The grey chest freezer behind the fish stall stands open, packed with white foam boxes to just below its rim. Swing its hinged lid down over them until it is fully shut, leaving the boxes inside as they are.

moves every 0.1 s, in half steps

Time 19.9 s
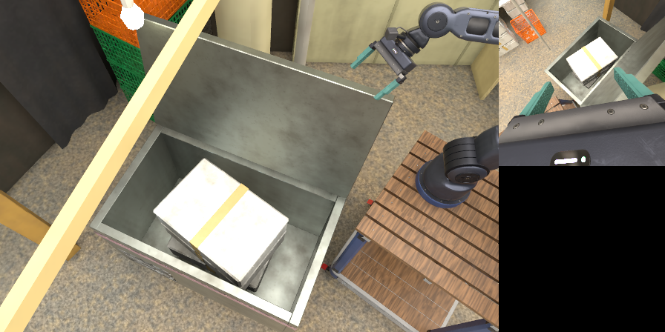C562 R579724432435572474455492589110e735681407

R500500500500500500486
R498502504500504500500
R494508509502512499471
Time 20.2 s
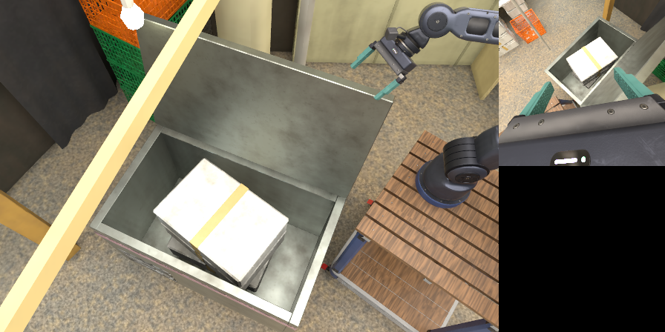C562 R578724433435572474455492589110e735681407

R487516519502522499500
R482522530500530497474
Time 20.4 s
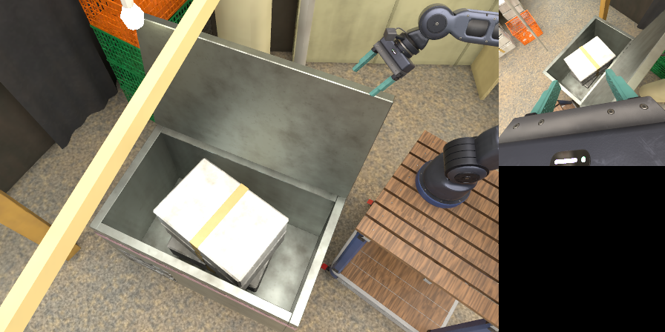C562 R578726434434572478460492591081e734681405

R477528543498536497500
R471532557493540497485
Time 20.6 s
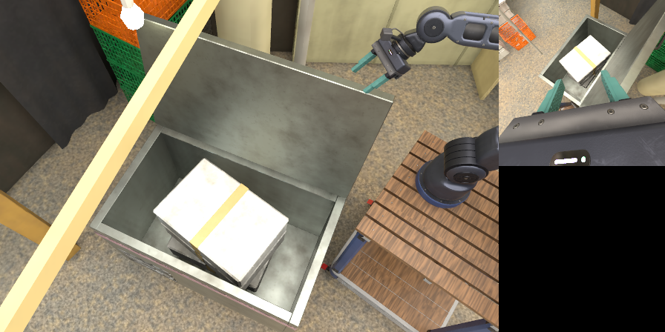C562 R576728437433573484470493595067e732681402

R465536568488542501500
R461538581482540503486
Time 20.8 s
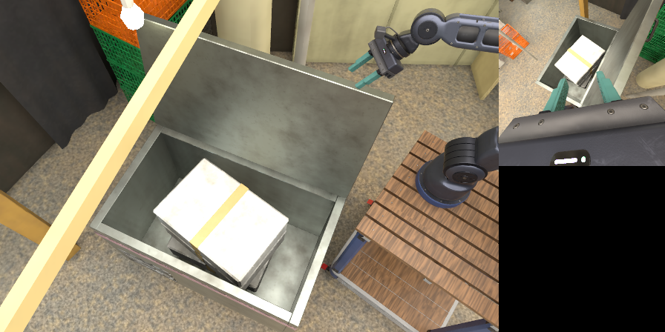C562 R574730441432573489479495598052e728679400

R455540590476538504500
R451540598472534505500
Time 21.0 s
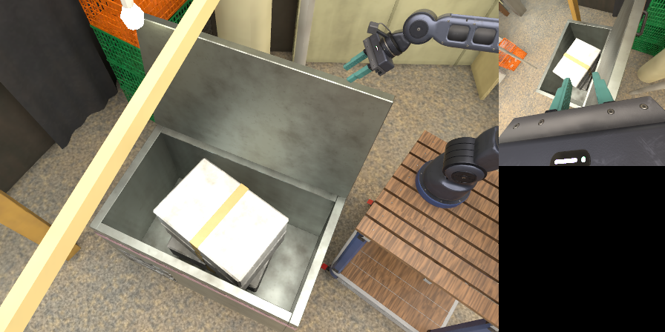C562 R570733448430572493491500600038e723678401

R451540600467528506500e417476546
R450540603466524507500
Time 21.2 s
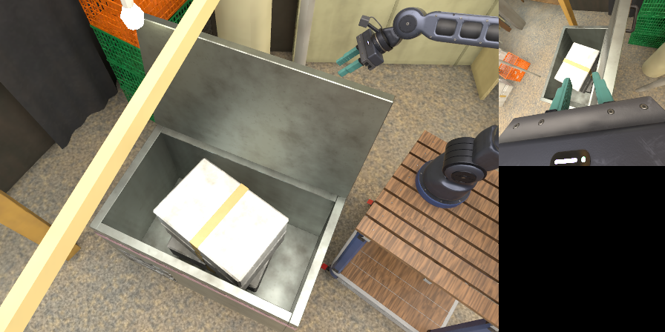C562 R565738459428570494503512599038e715675404

R448540604461520508500
R446540601460518506500
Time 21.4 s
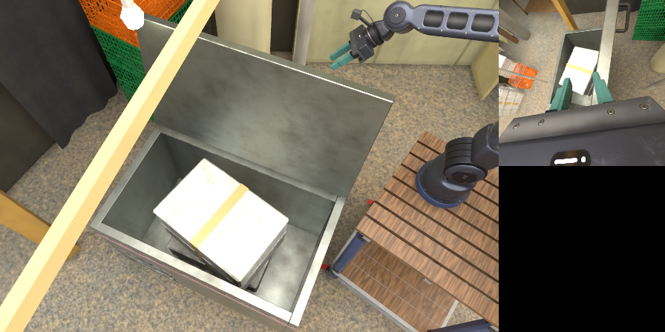C562 R560742468427567491509523597038e707673409

R445542602457516505500
R445542599457514505500
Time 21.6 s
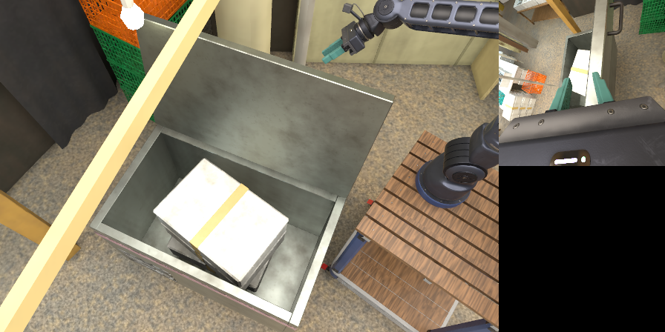C562 R555745477425565486513536593038e696672413

R443544601457512505500
R443544596457508505500
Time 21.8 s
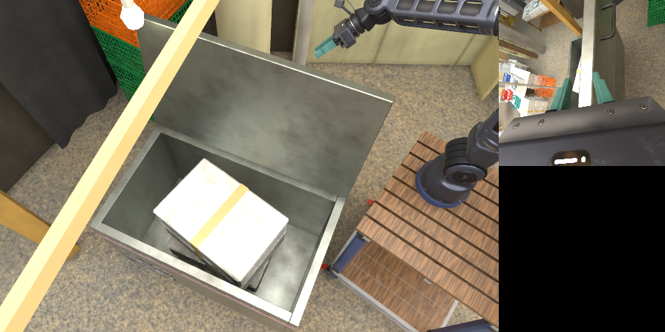C562 R551749486423561480516548586038e683672418

R442548594458508503500
R442550594456508504500
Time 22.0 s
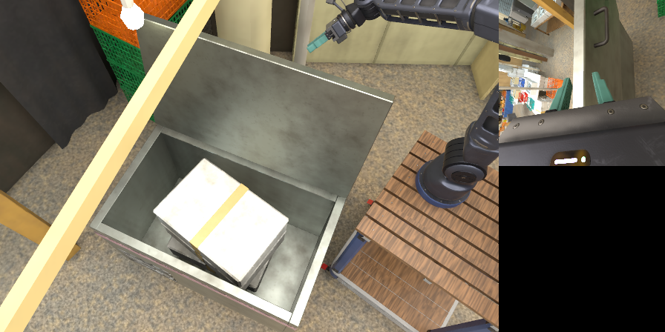C562 R545753494422557474517559579038e670673423

R439552591457506501500
R438554592455506502500
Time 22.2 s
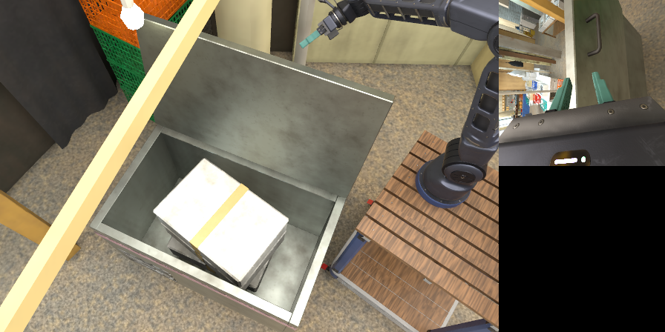C562 R540758502421553469519569570038e656676430

R439554584460506501500
R443552576462506502500
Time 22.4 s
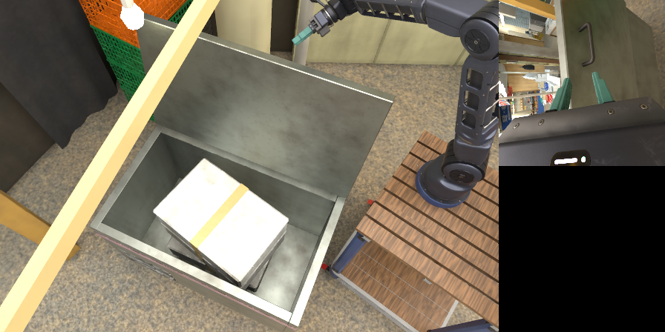C562 R535762510421549463520578560038e644680438

R452542560468504500500
R463534548476502500500
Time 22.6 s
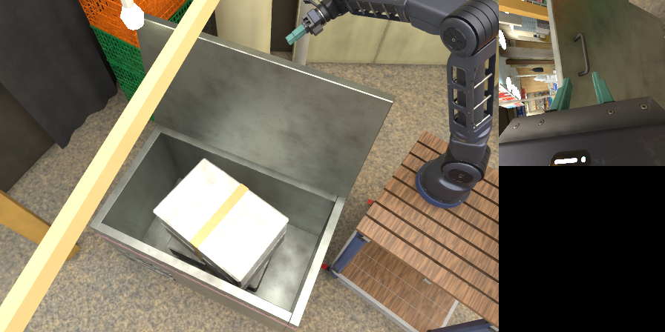C562 R530767516420545459520583551038e636685444

R476522529483502500500
R488512514e473516514
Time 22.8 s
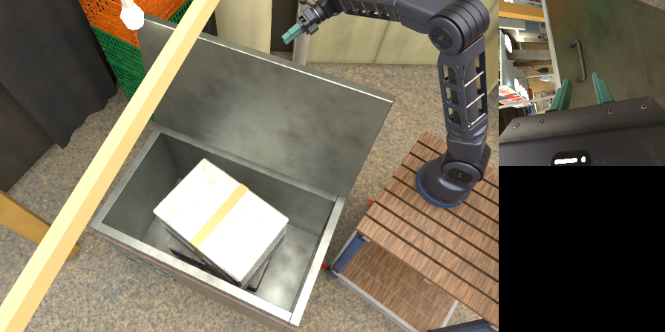C562 R528769519420543457521586547038e631688449

hold
hold
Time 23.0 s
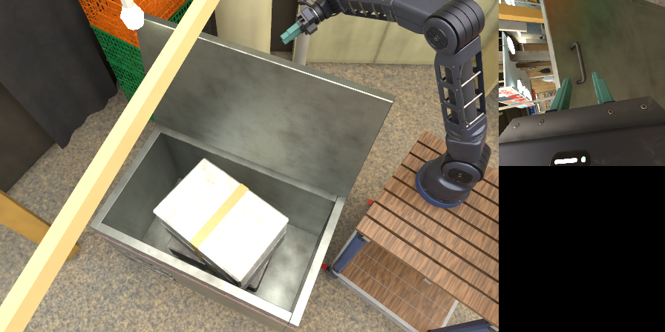C562 R527770520420541457521587545038e630688449

hold
hold
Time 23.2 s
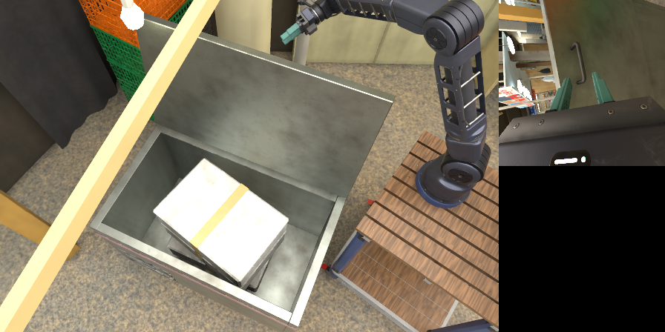C562 R527770520420541457521587545038e630688449

hold
R485508493497498502500
R467520484492498503500
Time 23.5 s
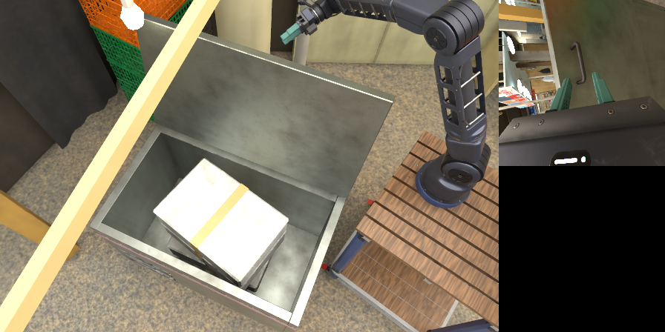C562 R527770520420541457521587545038e630689449

R441534471486496505500
R425540459483496504500
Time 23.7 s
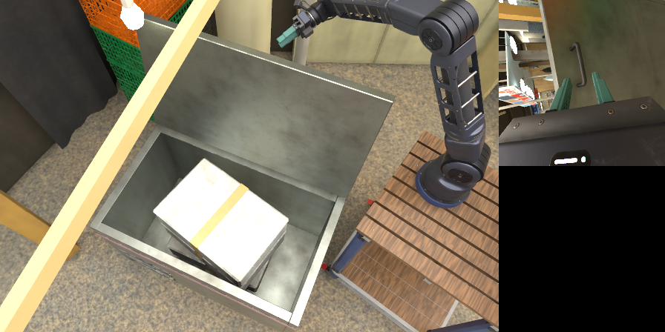C562 R522772518420539454519589542038e627690450

R420542456482494505500
R426536457482496505500
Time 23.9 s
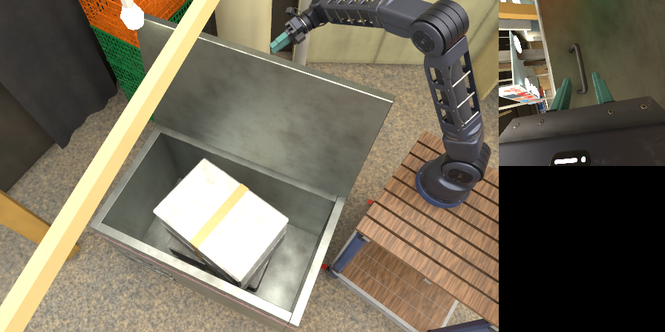C562 R515776514420535451517591537038e622693452

R438528463486496505500
R447520466491498504500
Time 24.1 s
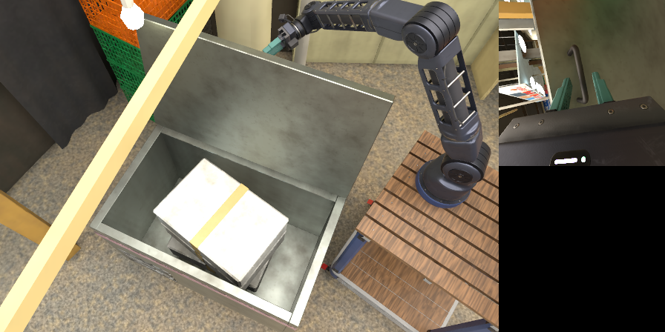C562 R509779510420531448515593532038e618696453

R460514474
R472510481
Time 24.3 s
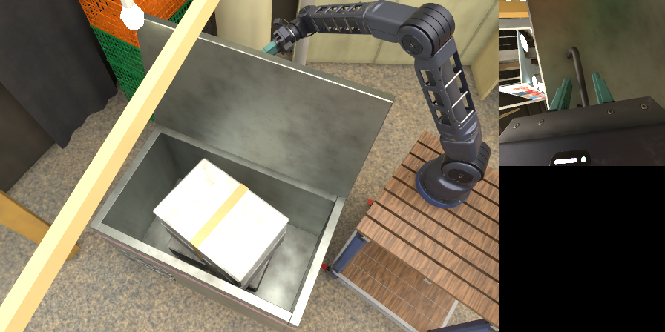C562 R506780508420530447514594531038e616697454

R485506489
hold
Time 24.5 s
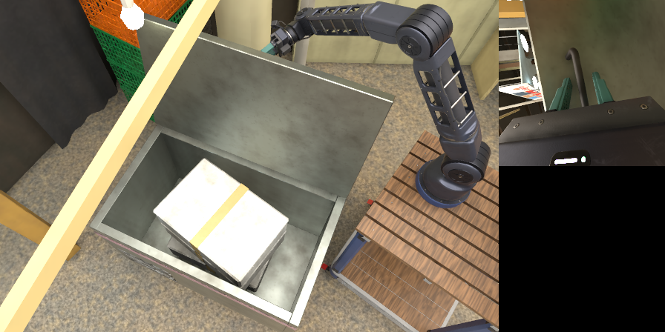C562 R503781506420529447514594531038e615698453

hold
R500500500500500500462
hold
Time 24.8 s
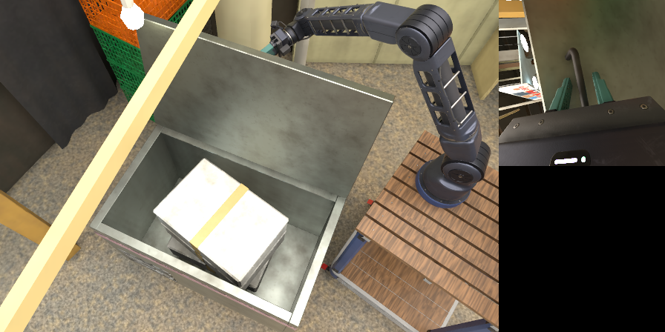C562 R503781506420529447514594531038e615698453

hold
hold
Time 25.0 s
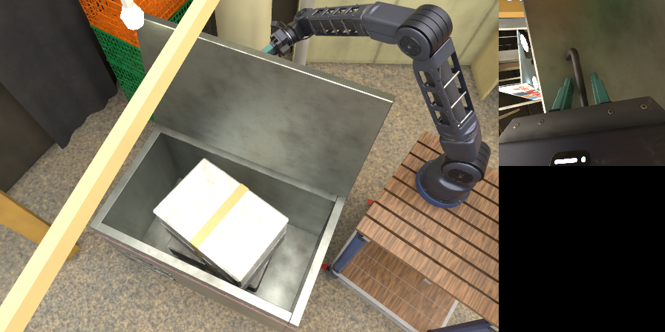C562 R503781506420529447514594531021e615698453

hold
hold
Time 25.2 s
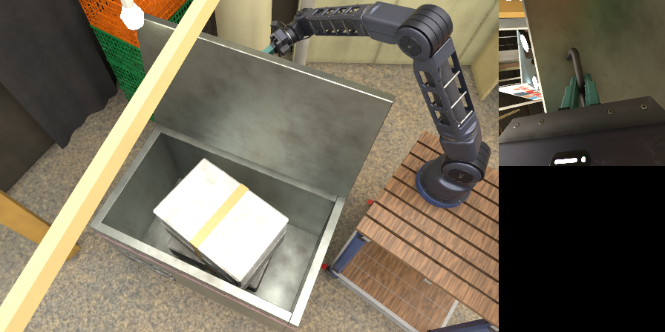C562 R503781506420529447514594531012e615698453

R500500500
R494496487
R488492472502500499500e500492478
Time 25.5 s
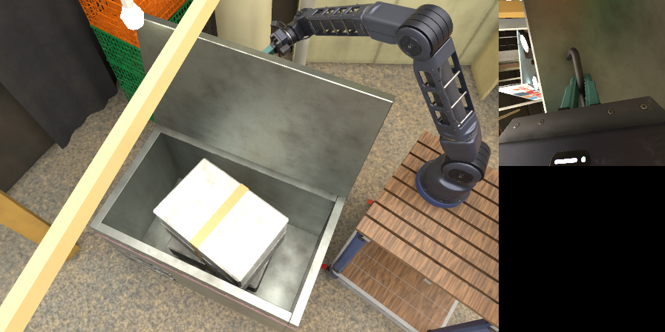C562 R503781506420530447515594531012e615698453

R475486447506500498500e502486462
R466482426508500497500
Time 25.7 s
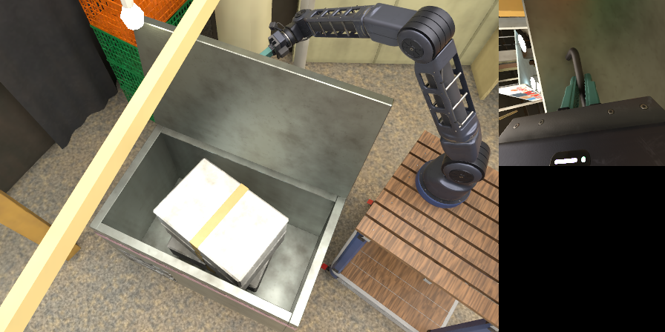C562 R501780501420532448516593533012e616697450

R455480404508498497500
R450480391508498497500
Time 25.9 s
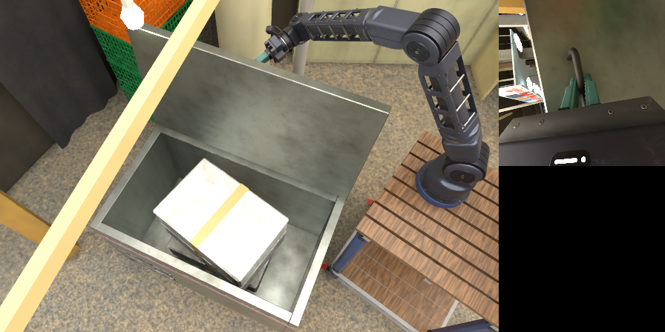C562 R497778493421534449517592535012e617694446

R446484381509498496500
R444488378509498496500
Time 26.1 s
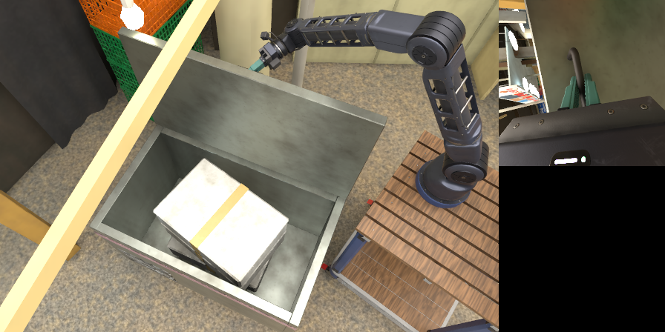C562 R492777483422537450519590539012e618692441

R444494378509498496500e503486442
R445500380509498496500e499490442
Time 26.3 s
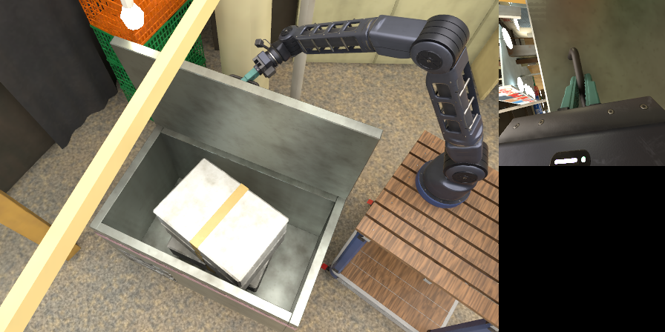C562 R487776472422540451520589542012e619691436

R445506380509500496500
R445512382509500496500
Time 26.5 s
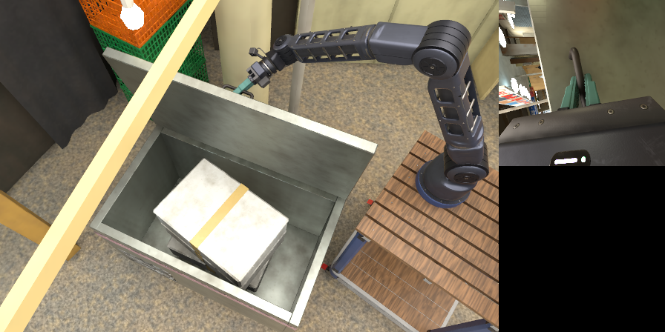C562 R482777461423543453521587545012e619690430

R446516384509500496500
R446522384511500495500
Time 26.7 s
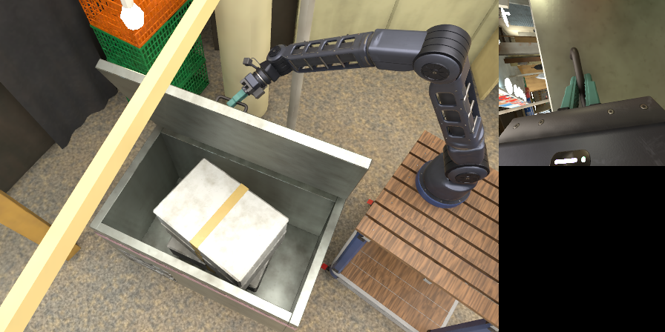C562 R477779451424546455523585548012e618690426

R447528386511500495500
R448532387509500496500e475512454
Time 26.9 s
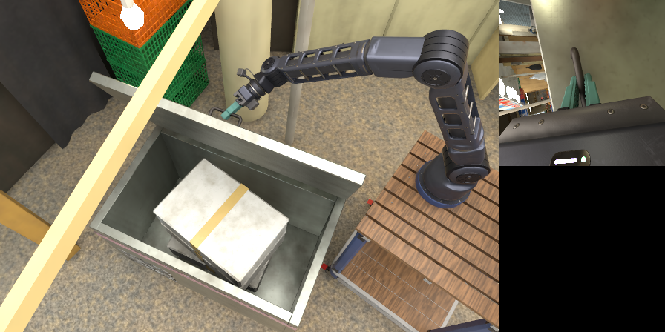C562 R472781440424549456524583551012e617690422

R449538389509500496500e470516453
R450542393509500496500e465518454
